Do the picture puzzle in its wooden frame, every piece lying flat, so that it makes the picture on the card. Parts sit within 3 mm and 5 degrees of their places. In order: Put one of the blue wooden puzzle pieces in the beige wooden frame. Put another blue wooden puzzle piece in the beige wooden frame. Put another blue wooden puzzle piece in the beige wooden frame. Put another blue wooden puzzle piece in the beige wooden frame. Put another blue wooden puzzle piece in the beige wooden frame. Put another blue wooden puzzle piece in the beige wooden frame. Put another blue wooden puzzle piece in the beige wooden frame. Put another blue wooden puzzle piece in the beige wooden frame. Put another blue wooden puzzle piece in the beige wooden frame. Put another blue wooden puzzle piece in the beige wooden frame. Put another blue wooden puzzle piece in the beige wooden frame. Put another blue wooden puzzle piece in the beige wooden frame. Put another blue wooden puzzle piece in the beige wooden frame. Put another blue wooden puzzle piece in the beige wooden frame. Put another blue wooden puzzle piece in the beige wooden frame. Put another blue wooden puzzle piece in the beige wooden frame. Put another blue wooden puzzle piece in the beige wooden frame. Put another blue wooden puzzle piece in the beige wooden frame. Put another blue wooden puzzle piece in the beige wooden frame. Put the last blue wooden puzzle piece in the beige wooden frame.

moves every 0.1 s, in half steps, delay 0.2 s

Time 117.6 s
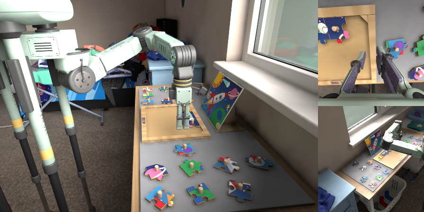C524 R514595418501600500503500400026e481527502

R433506384500506500500e551508400
R436508388
R445510406497504501500
R458508429
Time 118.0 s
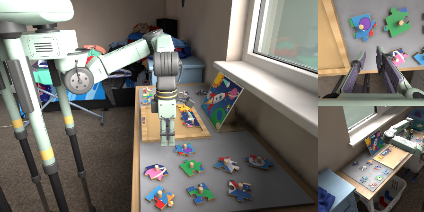C524 R500595393500600501499501400026e494529482

R475506455
R488504474
R496502489
hold
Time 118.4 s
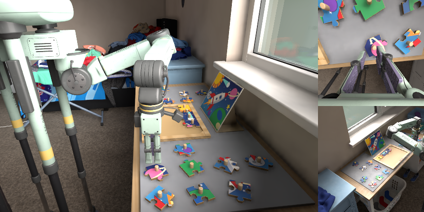C524 R490597376500600500497500400026e499528465

hold
R506508501500502500500
R513518500500502500496
R516528499
